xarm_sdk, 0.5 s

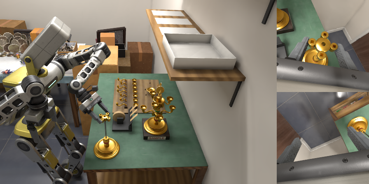R 280 -319 348, 0 0 -100, 0 100 0, 110. L 437 -93 250, 76 -19 -62, -24 -97 0, 64. Base. Camera 735 -818 966, -14 80 -58, 98 21 5
right.set_servo_cartesian([279.8, -319.4, 347.8, 180.0, 0.0, -180.0])
right.set_gripper_position(850)
left.set_servo_cartesian([436.9, -93.3, 250.3, -179.7, -52.0, -14.4])
left.set_gripper_position(498)
base.move(0.0, 0.0, 0.0)

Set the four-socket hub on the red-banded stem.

right.set_servo_cartesian([279.7, -319.3, 347.9, 180.0, 0.0, -180.0])
left.set_servo_cartesian([436.4, -92.8, 238.9, -179.7, -52.0, -14.4])
left.set_gripper_position(421)
